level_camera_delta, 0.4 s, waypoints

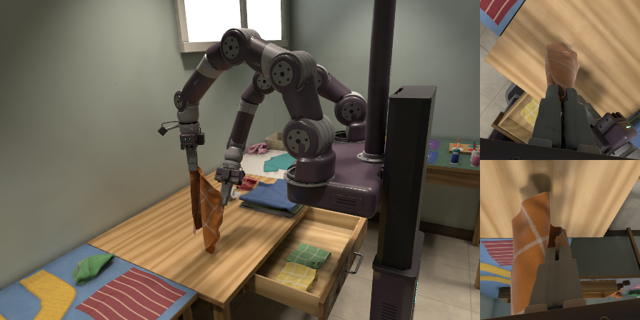R -96 521 1067, -26 80 -54, 93 7 -35, 2. L -184 357 1016, -2 100 -2, 3 2 100, 7. Base. Camera 1485, -2 32 95, 100 7 0

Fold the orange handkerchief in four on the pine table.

R507486524513511487498 L499510494498474503497 B500500500
